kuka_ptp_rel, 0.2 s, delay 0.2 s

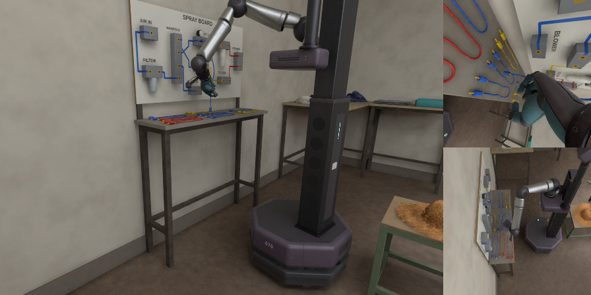R joints -35 72 25 80 -73 84 96, 439 241 894, -24 -66 -71, 96 -28 -5, 12, tips 17 27 107, 17 66 108, 6 43 74, -10 40 66, -21 39 59. Torso joints 812. Base. Camera -670 1207 996, 71 -66 -25, -67 -74 2

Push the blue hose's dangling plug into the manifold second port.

PTP_REL {A1 -1.57, A2 3.56, A3 -2.73, A4 -3.91, A5 -3.47, A6 -0.90, A7 -5.30}
GRIP(12.2)
